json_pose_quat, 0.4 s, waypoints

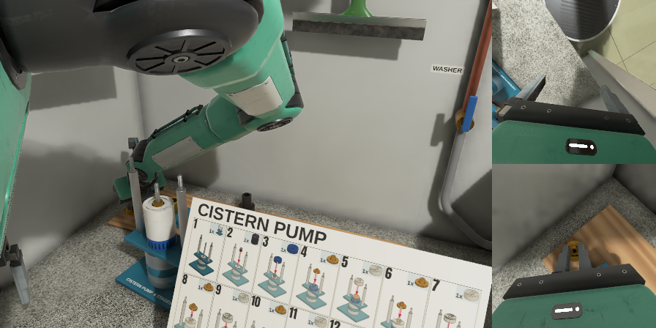R 738 -258 822, 55 15 -82, 27 -96 0, 16. L 347 3 942, 0 0 -100, 0 100 0, 110. Base. Camera -203 -198 1402, 83 -32 -46, -36 -93 0
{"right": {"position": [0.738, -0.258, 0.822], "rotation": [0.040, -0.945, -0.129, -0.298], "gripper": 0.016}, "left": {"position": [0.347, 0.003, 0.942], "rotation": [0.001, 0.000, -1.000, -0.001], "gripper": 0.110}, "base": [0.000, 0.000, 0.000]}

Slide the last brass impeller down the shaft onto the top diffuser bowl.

{"right": {"position": [0.737, -0.258, 0.849], "rotation": [0.040, -0.945, -0.127, -0.298], "gripper": 0.000}}
